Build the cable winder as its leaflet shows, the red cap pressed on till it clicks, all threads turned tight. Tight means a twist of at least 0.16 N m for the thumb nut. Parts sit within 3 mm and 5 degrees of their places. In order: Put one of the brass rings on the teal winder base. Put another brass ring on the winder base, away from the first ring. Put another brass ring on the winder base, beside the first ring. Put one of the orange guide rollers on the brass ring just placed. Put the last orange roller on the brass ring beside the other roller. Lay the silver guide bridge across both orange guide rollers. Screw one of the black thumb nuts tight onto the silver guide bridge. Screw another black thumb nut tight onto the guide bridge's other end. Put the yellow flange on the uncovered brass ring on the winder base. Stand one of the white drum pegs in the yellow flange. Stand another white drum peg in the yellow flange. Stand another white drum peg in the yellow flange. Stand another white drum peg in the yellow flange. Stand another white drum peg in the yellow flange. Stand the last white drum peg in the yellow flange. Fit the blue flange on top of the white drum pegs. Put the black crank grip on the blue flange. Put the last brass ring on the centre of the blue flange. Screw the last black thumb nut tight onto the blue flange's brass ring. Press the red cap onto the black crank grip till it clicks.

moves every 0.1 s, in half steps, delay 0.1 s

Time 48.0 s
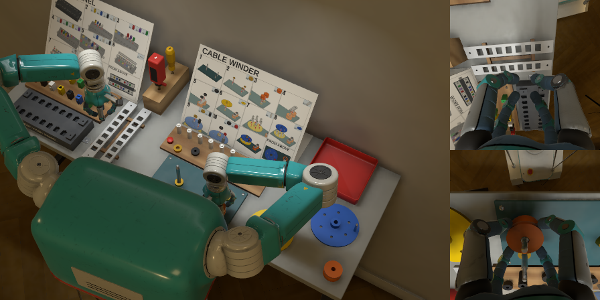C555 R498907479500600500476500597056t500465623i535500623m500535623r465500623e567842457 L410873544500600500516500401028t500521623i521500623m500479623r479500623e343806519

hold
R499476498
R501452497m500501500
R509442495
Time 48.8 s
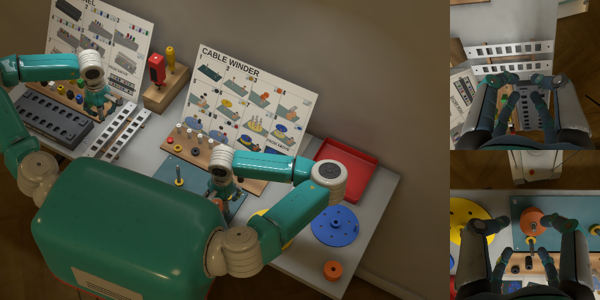C555 R506894474500600500476500597062t500462623i538500623m500538623r462500623e576833447 L410873544500600500516500401028t500521623i521500623m500479623r479500623e343806519

R587506447
R590508448499500498500
R591510450e542468390
R591508454
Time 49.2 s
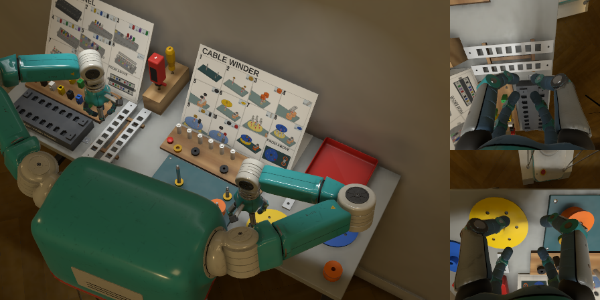C555 R525896463500600500476500597062t500462623i538500623m500538623r462500623e588828424 L410873544500600500516500401028t500521623i521500623m500479623r479500623e343806519

R593508453
R590508448
R586508441
R585508439
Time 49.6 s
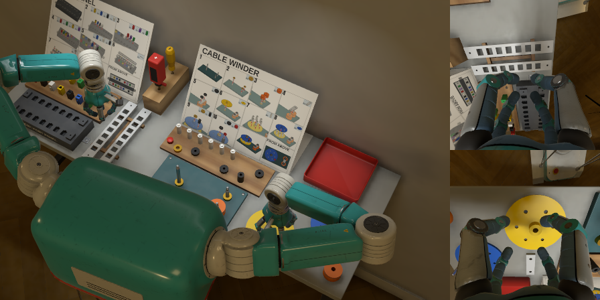C555 R546898452500600500476500597062t500462623i538500623m500538623r462500623e591819398 L410873544500600500516500401028t500521623i521500623m500479623r479500623e343806519

R582508441
R585508444
R588508445
R589508446
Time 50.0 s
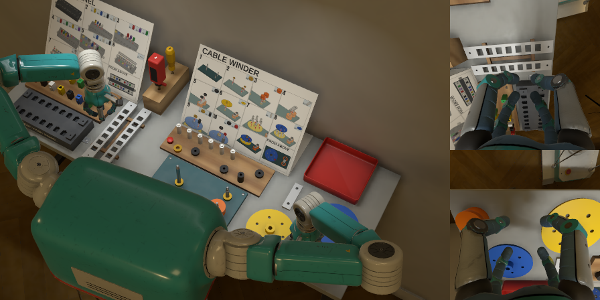C555 R564901440500600501476499597062t500462623i538500623m500538623r462500623e586809380 L410873544500600500516500401028t500521623i521500623m500479623r479500623e343806519

R584510449
R568514458
R549518469
R525510484
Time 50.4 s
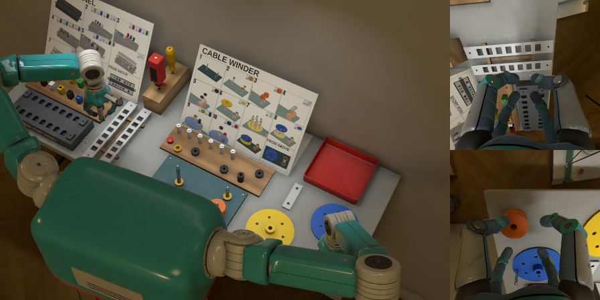C555 R581904430500600501476499597062t500462623i538500623m500538623r462500623e583804373 L410873544500600500516500401028t500521623i521500623m500479623r479500623e343806519

R507502496
hold
hold
R497512499
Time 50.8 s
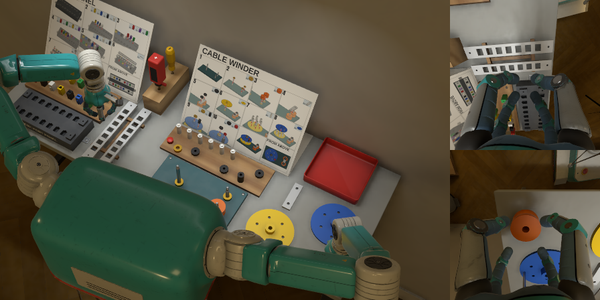C555 R583905429500600501476500597062t500462623i538500623m500538623r462500623e583804373 L410873544500600500516500401028t500521623i521500623m500479623r479500623e343806519

R496526500t500503500i497500500m500496500r504500500
R498532501t500504500i496500500m500495500
R500528500t500504500r505500500
R499514498t500504500i496500500m500495500r505500500
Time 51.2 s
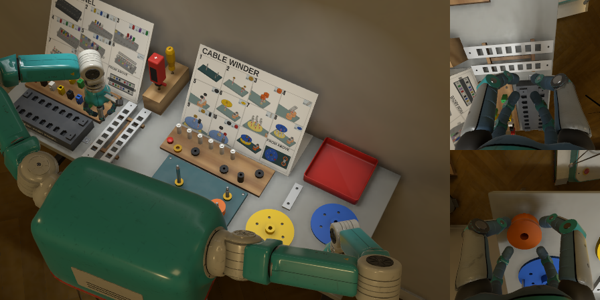C555 R583912429500600500476500597055t500465623i535500623m500534623r465500623e585808376 L410873544500600500516500401028t500521623i521500623m500479623r479500623e343806519

R499502498500498500500t500504500i496500500m500495500r505500500
Rt500504500i496500500
Rt500500501i500500501m500499500r501500500
Rt500505499i493500499m500492498r508500498
Rt500510497i485500496m500484495r516500495
R500494500t500514494i480500492m500479492r520500492
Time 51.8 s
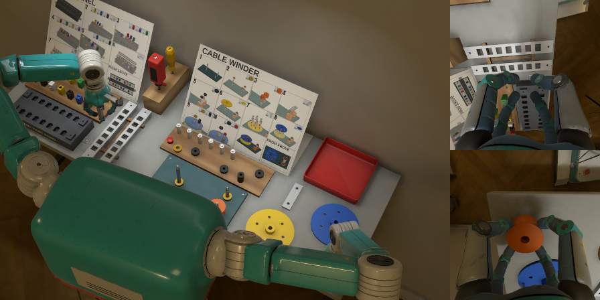C555 R583912429500600500475500597049t500469623i532500623m500531623r469500623e585809376 L410873544500600500516500401028t500521623i521500623m500479623r479500623e343806519

R500472500t500513495i482500493m500481493r519500493
R496448502t500512496i483500494m500482494r517500494
R478440514i483500494m500482493r518500494
R458446532i482500494m500481493
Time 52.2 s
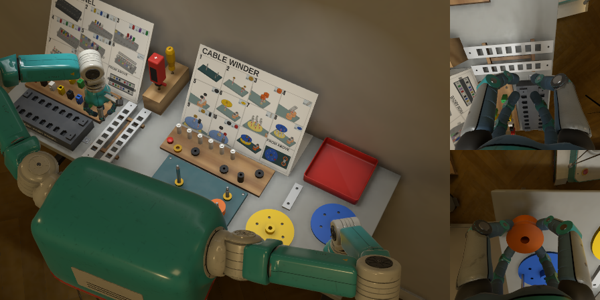C555 R581904431500600501475499597047t500469622i531500623m500530623r470500623e583805374 L410873544500600500516500401028t500521623i521500623m500479623r479500623e343806519

R439462552r519500493
R422476566
R416482571e530540570
R414486572e528544588
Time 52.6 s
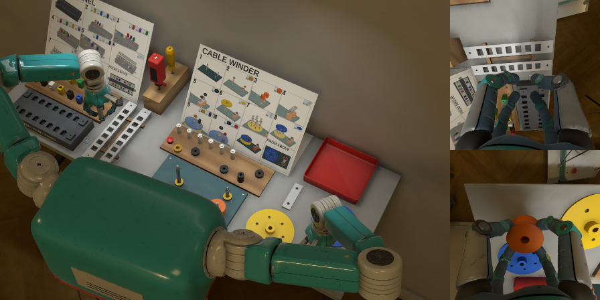C555 R565898444500600500475500597047t500469623i531500623m500530623r470500623e588810383 L410873544500600500516500401028t500521623i521500623m500479623r479500623e343806519

R413486571e524544597
R412486572e516546608
R413486571e505540616
R413488571
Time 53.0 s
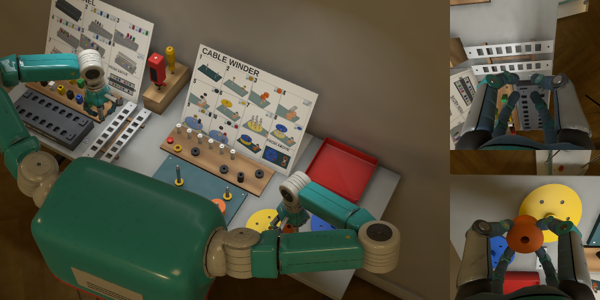C555 R546895459500600500475500597047t500469623i531500623m500530623r470500623e591820407 L410873544500600500516500401028t500521623i521500623m500479623r479500623e343806519

R413486571
R413486571
R413486571
R413486571
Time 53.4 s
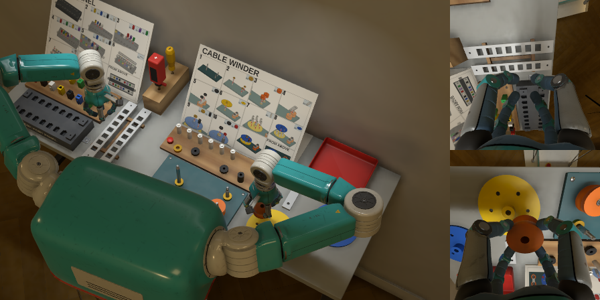C555 R527893475500600500475500597047t500469623i531500623m500530623r470500623e585827433 L410873544500600500516500401028t500521623i521500623m500479623r479500623e343806519

R413486571
R416490567e439510593
R430498555e443506575
R451506539
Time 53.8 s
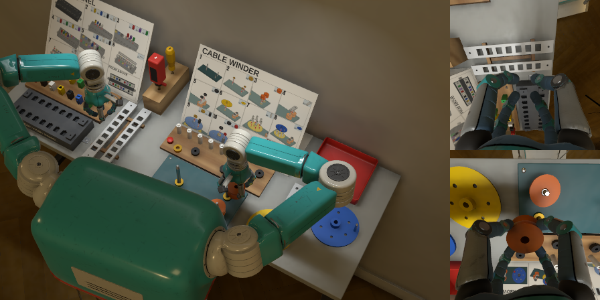C555 R509891489500600499475501597047t500469623i531500623m500530623r470500623e572830453 L410873544500600500516500401028t500521623i521500623m500479623r479500623e343806519

R475504521
R491500505
hold
hold
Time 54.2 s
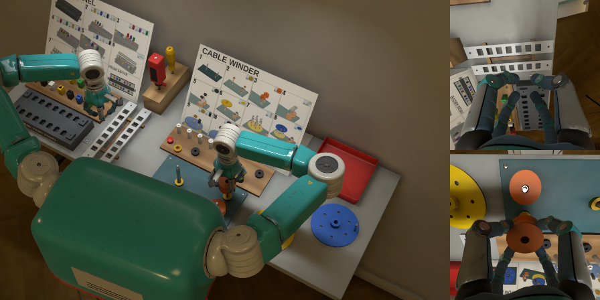C555 R506892492500600500475500597047t500469623i531500623m500530623r470500623e569830457 L410873544500600500516500401028t500521623i521500623m500479623r479500623e343806519

hold
hold
R501496497
hold
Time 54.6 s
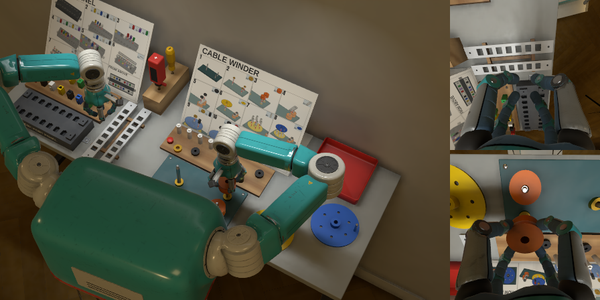C555 R506892492500600500475500597047t500469623i531500623m500530623r470500623e569830457 L410873544500600500516500401028t500521623i521500623m500479623r479500623e343806519

R501498497
hold
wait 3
R500500500
R501504502
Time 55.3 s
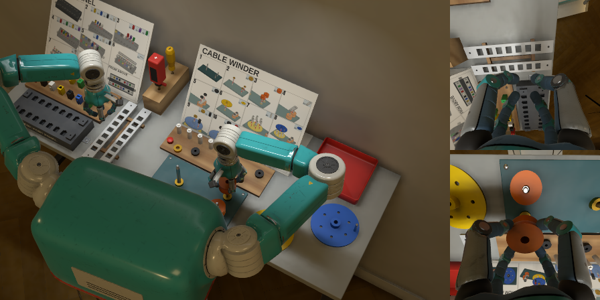C555 R506893492500600500475500597047t500469623i531500623m500530623r470500623e569831456 L410873544500600500516500401028t500521623i521500623m500479623r479500623e343806519

R500506500
R499508498
R499508498
R499506498
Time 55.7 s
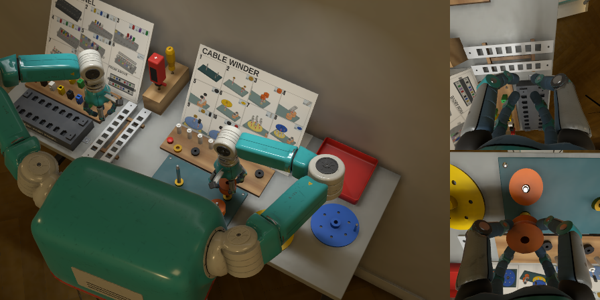C555 R506895492500600500475500597047t500469623i531500623m500530623r470500623e569832456 L410873544500600500516500401028t500521623i521500623m500479623r479500623e343806519

R499506498
R499508498
R499508498
R499508498t500513496i482499493r518499494
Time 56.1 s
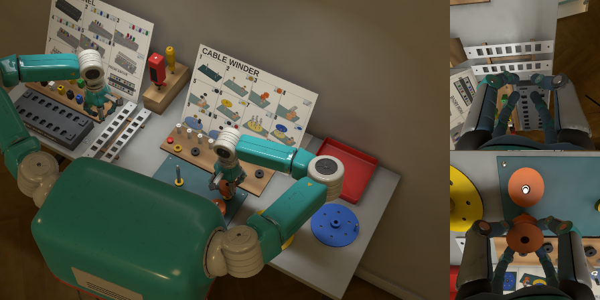C555 R506897492500600500475500597047t500469623i531500623m500530623r470500623e569833456 L410873544500600500516500401028t500521623i521500623m500479623r479500623e343806519

R499508498
R499508498
R500506500
R500504500
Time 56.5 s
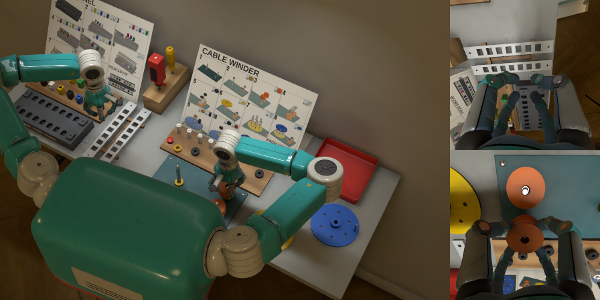C555 R506899492500600500475500597047t500469623i531500622m500530623r470500623e568835456 L410873544500600500516500401028t500521623i521500623m500479623r479500623e343806519

hold
hold
hold
R499512498
R499526498t500509497i486499496m500486496r514499496
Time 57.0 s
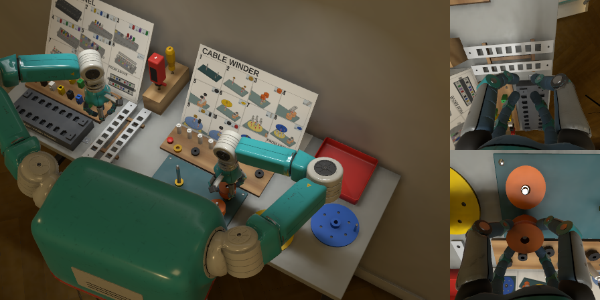C555 R506900493500600500475500597047t500469623i531500622m500530623r470500623e568836456 L410873544500600500516500401028t500521623i521500623m500479623r479500623e343806519

R499528498t500503499i495500499m500495499r505500499
R499522498t500499500i501500500m500501500r499500500
R499512498t500498500i502500500m500502500r498500500
Rt500497500i503500500m500503500r497500500
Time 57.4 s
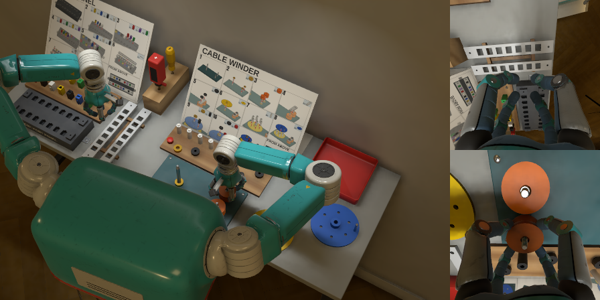C555 R506906492500600500475500597050t500468623i532500623m500532623r468500623e568839456 L410873544500600500516500401028t500521623i521500623m500479623r479500623e343806519

Rt500496500i504500500m500504500r496500500
Rt500495500i504500500m500505500r495500500
Rt500497500
R501484497i502500500
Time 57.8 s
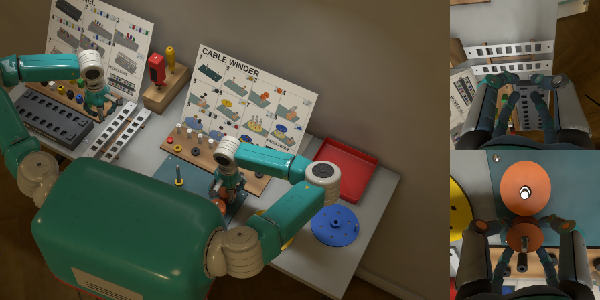C555 R506906493500600500475500597059t500463623i536500623m500536623r464500623e568839456 L410873544500600500516500401028t500521623i521500623m500479623r479500623e343806519

R499464498
R504448498t500501500i498500500m500498500r502500500
R513442499t500506499i491500498m500491498r509500498
R538456499t500501500i498500500m500498500r502500500
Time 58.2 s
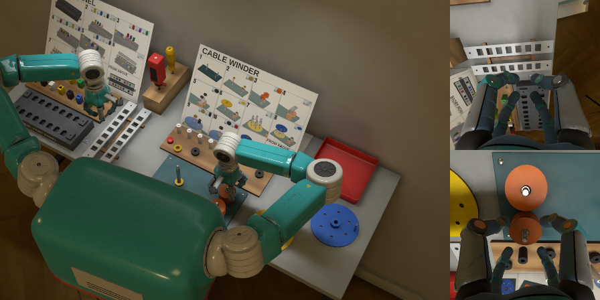C555 R507899492500600500475500597060t500463623i537500623m500537623r463500623e570834455 L410873544500600500516500401028t500521623i521500623m500479623r479500623e343806519

R571480500t500507499i491500498m500490498r509500498
R594500501t500499501i502500501m500501501r499500501
R601512501t500500501m500502501r498500501e544490439
R603518500e540490439
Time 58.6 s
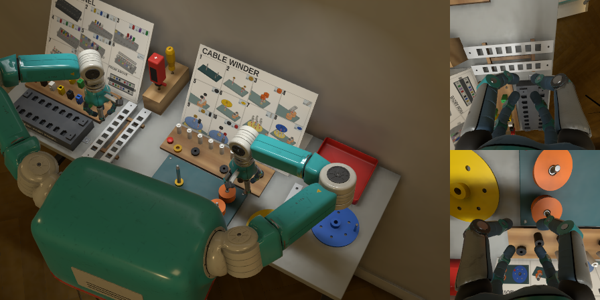C555 R523896493500600500475500597050t500467623i531500622m500530622r469500622e579830444 L410873544500600500516500401028t500521623i521500623m500479623r479500623e343806519

R601518501
R600518500r499500500
R601518501500498500500
R589520499
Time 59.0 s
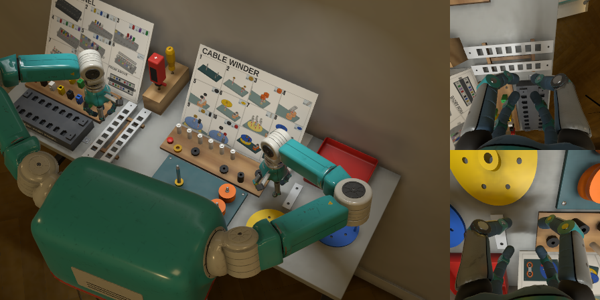C555 R546900494500600500475500597055t500466623i534500623m500534623r466500623e585830433 L410873544500600500516500401028t500521623i521500623m500479623r479500623e343806519

R565522498
R541518500
R518508499
hold
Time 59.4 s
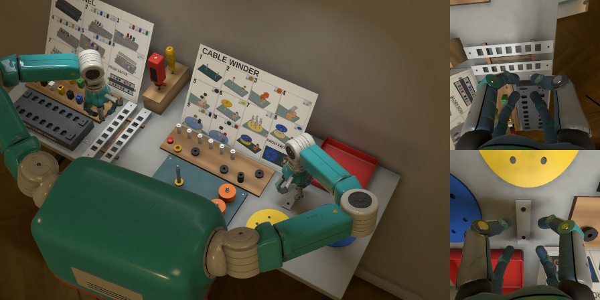C555 R559905494500600500474500597055t500466623i534500623m500534623r466500623e586831429 L410873544500600500516500401028t500521623i521500623m500479623r479500623e343806519

hold
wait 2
R497498499
R496496500
hold
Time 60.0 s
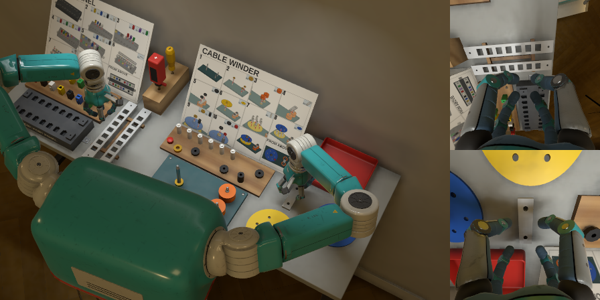C555 R558905494500600500474500597055t500466623i534500623m500534623r466500623e586831430 L410873544500600500516500401028t500521623i521500623m500479623r479500623e343806519

hold
hold
R502522499
R502546499t500505500i496500500m500495500r504500500
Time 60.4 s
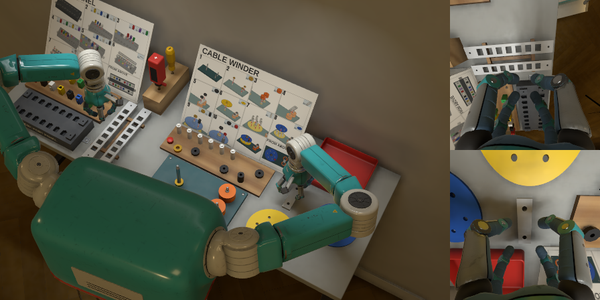C555 R558906494500600500474500597055t500466623i534500623m500534623r466500623e586832430 L410873544500600500516500401028t500521623i521500623m500479623r479500623e343806519

R502554499r505500500
R499546498t500505500i495500500m500495500
R499526498t500505500i495500500m500494500r505500500
Rt500504500i495500500r505500500
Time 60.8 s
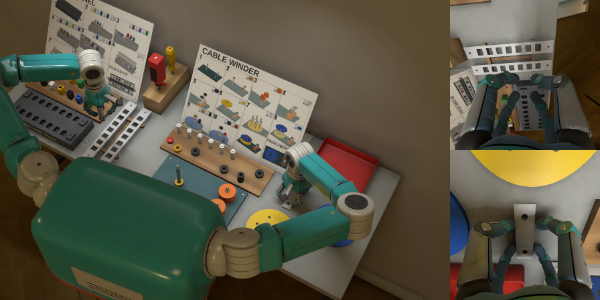C555 R558916494500600500474500597044t500471623i529500623m500529623r471500623e585838431 L410873544500600500516500401028t500521623i521500623m500479623r479500623e343806519

Rt500503499i497500499m500497499r503500499
Rt500506498i492500497m500491497r509500497
R501498497t500510496i486500495m500485494r514500495
R501476497t500510496i485500495m500484494r514500495e503482501
R496450497t500510496r514500495
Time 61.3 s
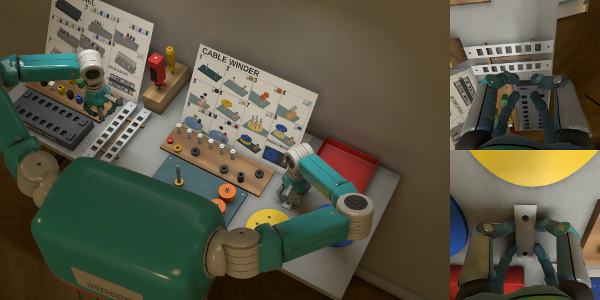C555 R559916494500600500474500597038t500474623i526500622m500526622r474500622e585836431 L410873544500600500516500401028t500521623i521500623m500479623r479500623e343806519

R480434497m500486495
R460432494i487500495r513500495
R432444489m500487495
R408460487t500509496i488500495
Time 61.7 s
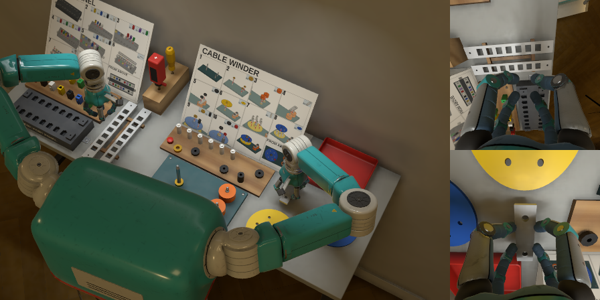C555 R553903493500600500474500597037t500475623i526500622m500526622r474500622e585830432 L410873544500600500516500401028t500521623i521500623m500479623r479500623e343806519

R396472484500502500500
R392476482
R390476483e469500556
R391476485i486500495m500486495e463498561
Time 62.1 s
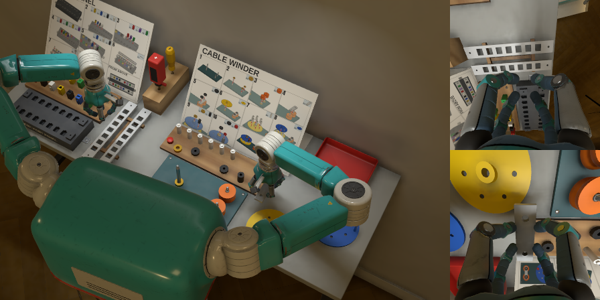C555 R530897490500600500475500597037t500475622i526500622m500526622r474500622e580830442 L410873544500600500516500401028t500521623i521500623m500479623r479500623e343806519

R393478484r514500495
R397486483
R417500486
R442512491
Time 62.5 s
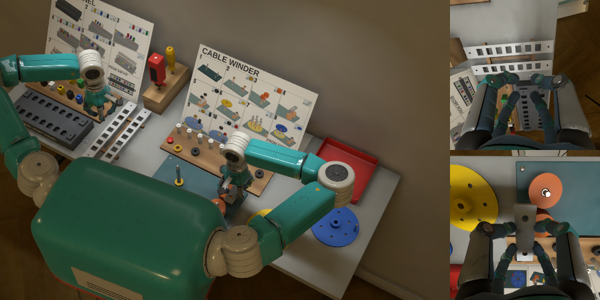C555 R507894486500600500475500597037t500475622i526500622m500526622r474500622e570832455 L410873544500600500516500401028t500521623i521500623m500479623r479500623e343806519

R474510494
hold
R499498498
hold
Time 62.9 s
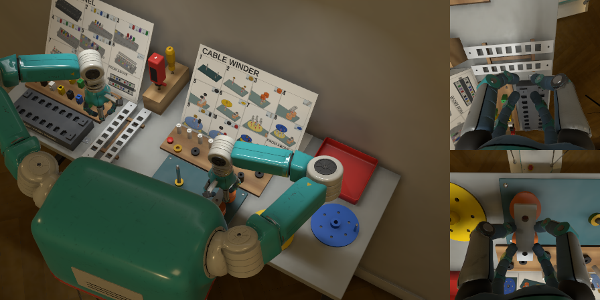C555 R502896485500600500475500597037t500475622i526500622m500526622r474500622e568834457 L410873544500600500516500401028t500521623i521500623m500479623r479500623e343806519

hold
R502502499
R501506497501500502500
R499506498
R499506498
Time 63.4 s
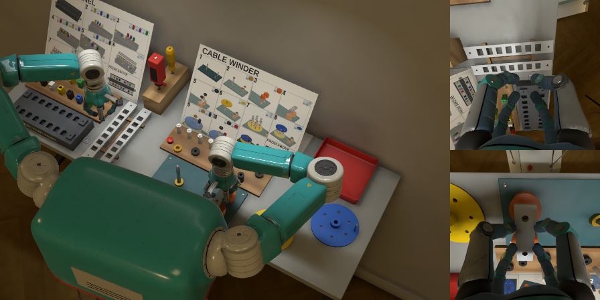C555 R502898485499600500475500597037t500475622i526500622m500526622r474500622e569835456 L410873544500600500516500401028t500521623i521500623m500479623r479500623e343806519

R499508498
R499510498
R499508498
R499508498
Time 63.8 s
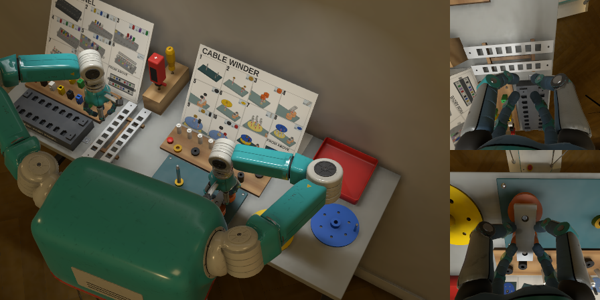C555 R502900485499600500475500597037t500475622i526500622m500526622r474500622e568836456 L410873544500600500516500401028t500521623i521500623m500479623r479500623e343806519

R499508498
R499508498t500507497i490500496m501489496r510500496
R499508498t500502499i496500499m500496499r504500499
R499506498t500499500i501500500m500501500r499500500
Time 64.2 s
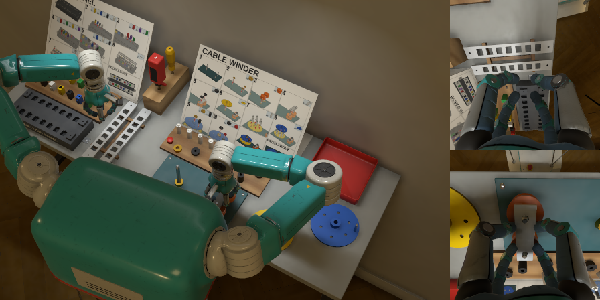C555 R502903485499600500475500597038t500474622i526500622m500526622r474500622e568838456 L410873544500600500516500401028t500521623i521500623m500479623r479500623e343806519

Rt500498500i502500500m500502500r498500500
Rt500497500i503500500m500503500r497500500
Rt500496500i504500500m500504500r496500500
hold
Rm500503500r497500500
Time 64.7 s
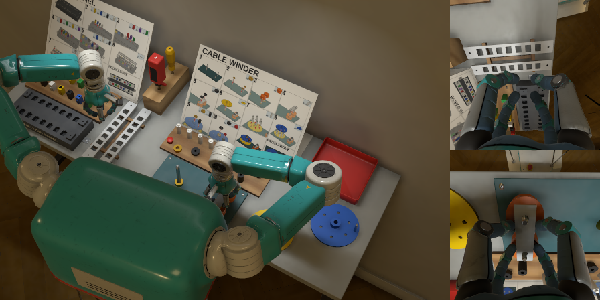C555 R502903485499600500475500597048t500469622i531500622m500531623r469500623e568838456 L410873544500600500516500401028t500521623i521500623m500479623r479500623e343806519

Rt500498500i502500500m500502500r498500500
R502500499m500502500r498500500
Rt500498501i502500501
hold
Rm500502501r498500501
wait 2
R499474498m500501500
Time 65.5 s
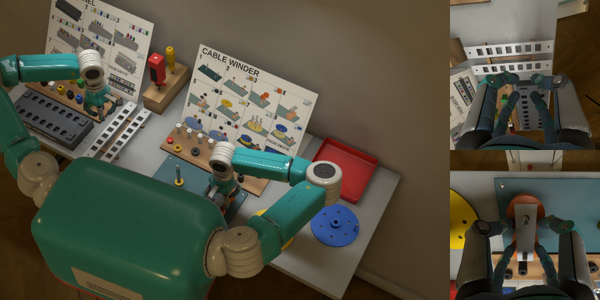C555 R502903485499600500475500597053t500467623i534500623m500533623r467500623e568838456 L410873544500600500516500401028t500521623i521500623m500479623r479500623e343806519

R502452499t500505500i495500500m500496500r503500500
R509446509500492500500m500495500r505500500
R522456520500482500500t500506500i494500500m500495500
R545480541500470500500i495500500m500495500r505500500
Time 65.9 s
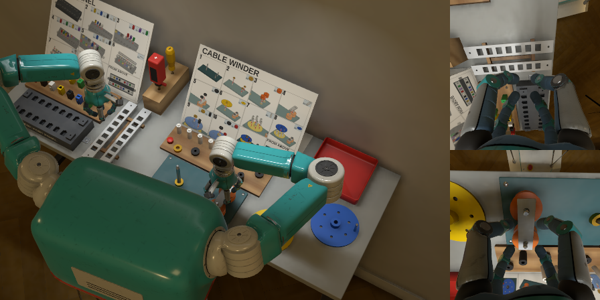C555 R504895487499600500471499596046t500471623i530500623m500530623r469500623e570832455 L410873544500600500516500401028t500521623i521500623m500479623r479500623e343806519

R566506557500458500500t500504498i494500498m500494498r506500498
R574520564500450500500t500501500i498500500m500498500r503500500
R575528566500446500500r501500500
R575532566500446500500e498506501
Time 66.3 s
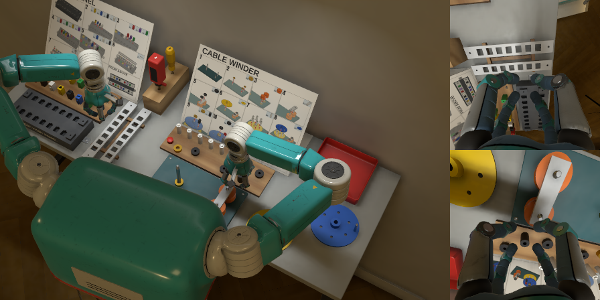C555 R518896500499600500442500581038t500474623i525500623m500526623r474500623e573832452 L410873544500600500516500401028t500521623i521500623m500479623r479500623e343806519

R570536562502452499500
R553538546502466499500
R533538527500480500500
R517522514
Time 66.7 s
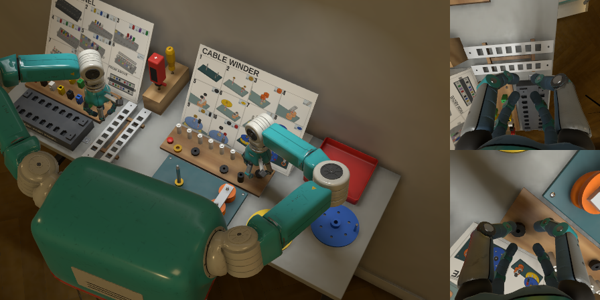C555 R532905512499600499420500560040t500474623i526500623m500527623r474500623e571836453 L410873544500600500516500401028t500521623i521500623m500479623r479500623e343806519

R504504503502498499500
hold
R499496498
R500500500t500505500i495500500m500496500r504500500
